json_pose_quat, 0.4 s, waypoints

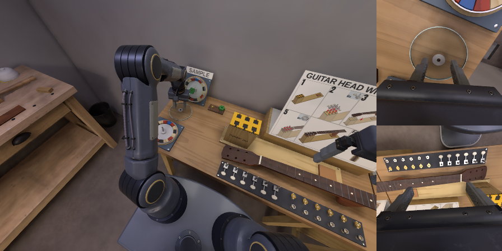R 298 -266 323, 0 0 -100, 0 100 0, 110. L 515 321 49, -1 0 -100, -25 97 0, 48. Base. Camera 37 31 649, 51 25 -82, 44 -90 0
{"right": {"position": [0.298, -0.266, 0.323], "rotation": [0.001, 0.000, -1.000, 0.000], "gripper": 0.110}, "left": {"position": [0.515, 0.321, 0.049], "rotation": [0.003, 0.126, -0.992, -0.001], "gripper": 0.048}, "base": [0.000, 0.000, 0.000]}

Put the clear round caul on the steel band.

{"right": {"position": [0.297, -0.266, 0.323]}, "left": {"position": [0.518, 0.321, 0.027], "rotation": [0.000, 0.127, -0.992, 0.000]}}
